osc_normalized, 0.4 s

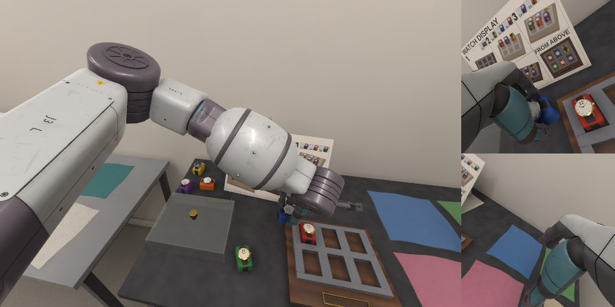R 538 -635 1178, 0 0 -100, 100 0 0, 119, tips 21 -13 152, 30 130 154, 6 130 155. L 609 -106 973, -1 9 -100, -99 -11 0, 41, tips 21 -25 153, 30 -87 155, 6 -86 154. Base. Head 10 35. Camera 189 15 1486, 81 14 -57, 17 -98 0

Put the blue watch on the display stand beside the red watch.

[0.000, 0.000, 0.000, 0.000, 0.000, 0.000, -1.00, 0.000, 0.000, 0.000, 0.000, 0.000, 0.000, 0.000, 0.000, 0.000, -0.007, -0.125, 0.011, 0.002, -0.008, -0.298, 0.56, 0.000, 0.000, 0.000, 0.000, 0.000, 0.000, 0.000, 0.000, 0.000, 0.000, 0.000, 0.000, 0.000, 0.000]
